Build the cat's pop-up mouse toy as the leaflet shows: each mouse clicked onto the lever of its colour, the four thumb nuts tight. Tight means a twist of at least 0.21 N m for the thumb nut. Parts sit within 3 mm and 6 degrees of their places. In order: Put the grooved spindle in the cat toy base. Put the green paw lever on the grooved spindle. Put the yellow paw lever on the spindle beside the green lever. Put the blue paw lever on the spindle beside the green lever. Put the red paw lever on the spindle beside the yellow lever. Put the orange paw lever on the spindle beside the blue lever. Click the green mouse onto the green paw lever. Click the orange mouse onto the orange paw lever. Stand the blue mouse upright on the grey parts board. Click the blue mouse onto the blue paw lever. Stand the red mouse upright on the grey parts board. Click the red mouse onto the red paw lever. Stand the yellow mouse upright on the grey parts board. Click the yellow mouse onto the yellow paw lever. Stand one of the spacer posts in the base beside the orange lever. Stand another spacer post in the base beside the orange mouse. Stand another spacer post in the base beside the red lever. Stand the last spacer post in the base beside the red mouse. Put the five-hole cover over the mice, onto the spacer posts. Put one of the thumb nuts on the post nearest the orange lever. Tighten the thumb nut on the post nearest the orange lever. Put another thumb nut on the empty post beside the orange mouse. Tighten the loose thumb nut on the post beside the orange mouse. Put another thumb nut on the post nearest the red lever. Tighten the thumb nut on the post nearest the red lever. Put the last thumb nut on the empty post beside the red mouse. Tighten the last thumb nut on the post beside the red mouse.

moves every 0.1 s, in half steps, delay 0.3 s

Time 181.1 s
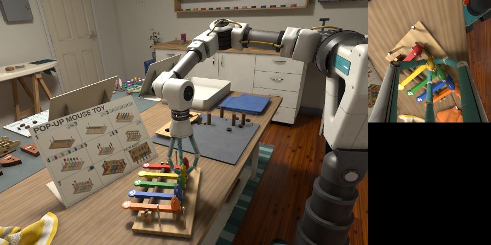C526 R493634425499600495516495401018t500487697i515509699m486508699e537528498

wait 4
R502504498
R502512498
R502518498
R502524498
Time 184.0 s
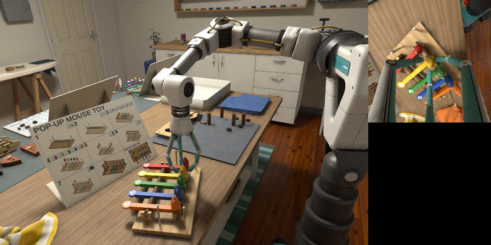C526 R493629425499600495516495401039t500474699i523513700m478513699e538524499

R540482633502502498500t500495502i507504503m494504502
R542504641e593506593
R542512641504502500500m495503502
R542512641
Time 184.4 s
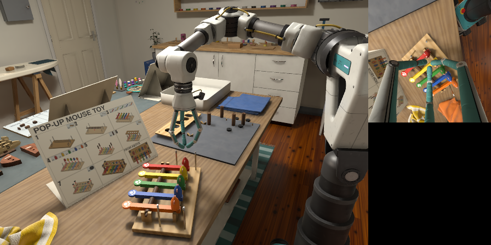C526 R497614438499600495516495401010t500485696i508505695m491505695e548517510

R544514641
R544514643
R544516643504502498500
R544514643e605522553
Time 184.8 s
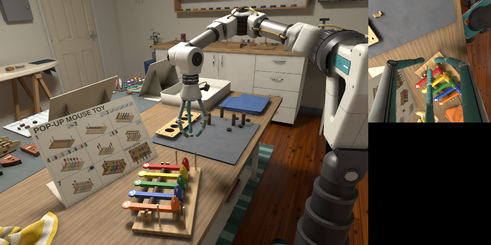C526 R503615462499600496515496401032t500477699i519511700m480512700e564518526

R542514641
R544514641
R544514641504502500500
R544514643
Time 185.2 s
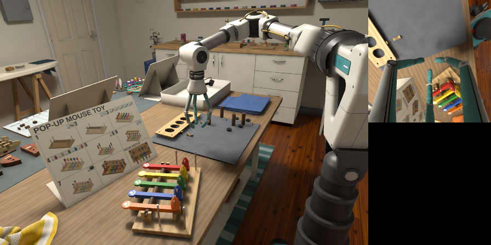C526 R510618486499600497514497401032t500477699i519511700m480512700e582522537

R542514643504502500500
R542516643504502498500e578524515
R542516641e566520511
R542516639
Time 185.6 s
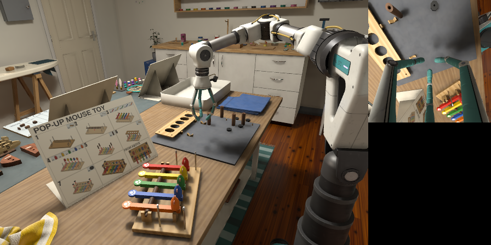C526 R517621510499600498513498401032t500477699i519511700m480512700e599527543

R542520633504502500500
R535526610
R525530580
R515522546
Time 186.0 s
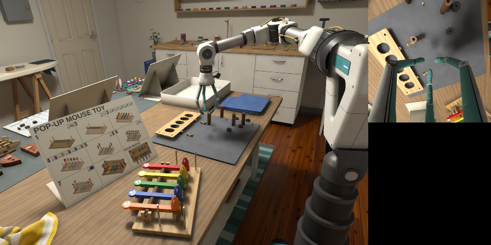C526 R524624534500600499512499401032t500477699i519511700m480512700e611531545

R508512520
hold
hold
hold
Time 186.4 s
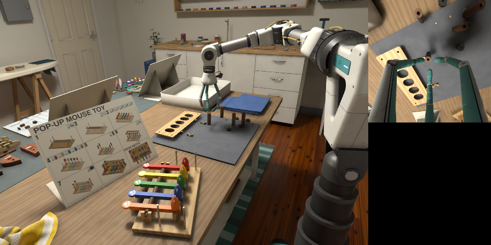C526 R529629550500600500512500401032t500477699i519511700m480512700e615534546

R500516498
R498534498
R498548498
R500550498500500500500t500502500i498498500m502498500
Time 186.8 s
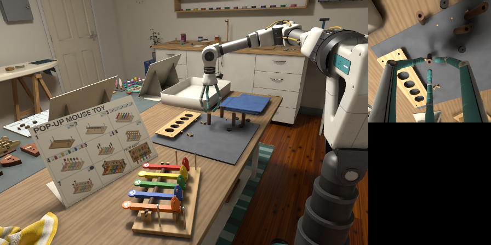C526 R529629551500600500512500401032t500477699i519511700m480512700e616534545

R500534496t500504500i496497500m504497500
R502518496t500504500i496497500m504497500
Rt500504500i495498500m505497500
Rt500504500i495498500m505498500
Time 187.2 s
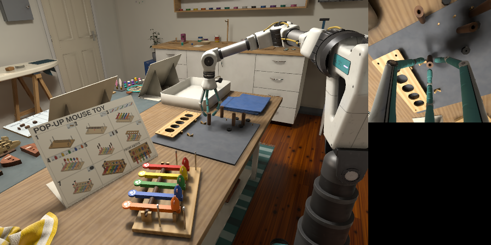C526 R529636551500600500512500401031t500478699i519511700m481511700e614535545

Rt500504500i495498500m505498500
Rt500504500i496497500m505497500
Rt500502499i496497498m504497498
Rt500507497i489494495m510494495
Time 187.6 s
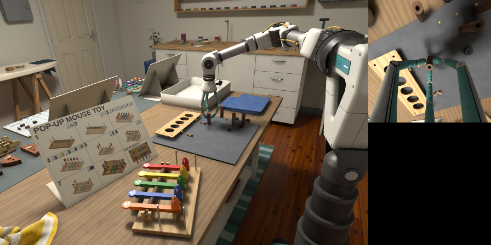C526 R528639551500600500512500401018t500483699i513508700m487507700e613536545

Rt500512495i483491492m516491492
Rt500513496i483491493m518490493
R502482498
R502458498
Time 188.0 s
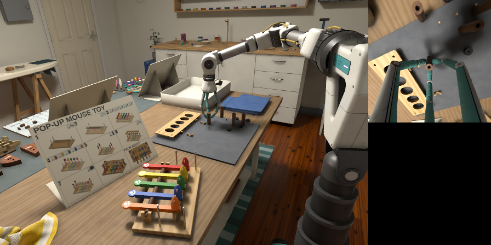C526 R529639551500600500512500401015t500485699i512506699m488507699e613536545

R494440476i483492493
R481436434
R469444392
R460456365
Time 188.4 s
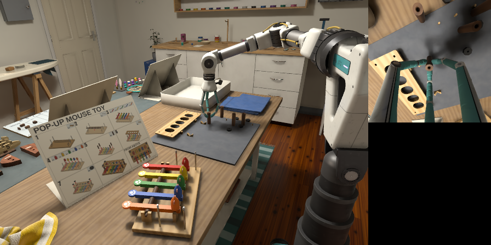C526 R529637551500600500512500401014t500486698i511506699m488507699e614535545

R458464353
R458470349e428480491
R456472349e420474483
R456474347e412474479
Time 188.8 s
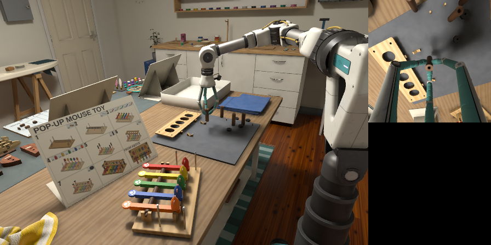C526 R524628537500600501512501401014t500486698i511506699m488507699e611533545

R456474347e404474471
R458474347e404474467
R458472347
R458472347
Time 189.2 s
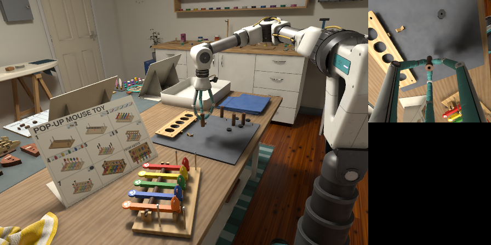C526 R517623513500600501512501401014t500486698i511506699m488507699e597529543

R458474347500500502500i483493493m518489492
R456474347e393478435
R456474347e395480429
R456472347e397476419
